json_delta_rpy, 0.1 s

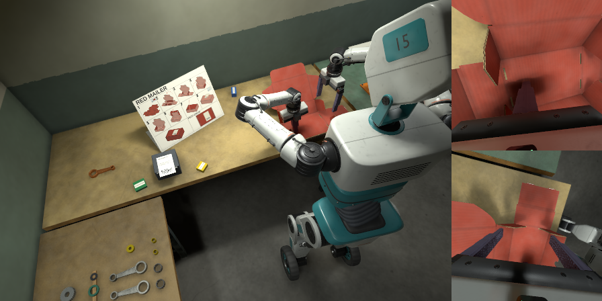R 525 -98 920, -6 -1 -100, -98 -16 6, 128. L 471 75 815, 2 -21 -98, 10 -97 21, 0. Base. Camera -380 553 1895, 60 -6 -80, -20 -98 -7

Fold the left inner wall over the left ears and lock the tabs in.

{"right": {"position": {"x": 0.6, "y": -0.5, "z": -6.8}, "rotation": {"roll": -0.1, "pitch": 1.8, "yaw": -0.7}}, "left": {"position": {"x": 0.0, "y": -0.1, "z": -0.5}}}
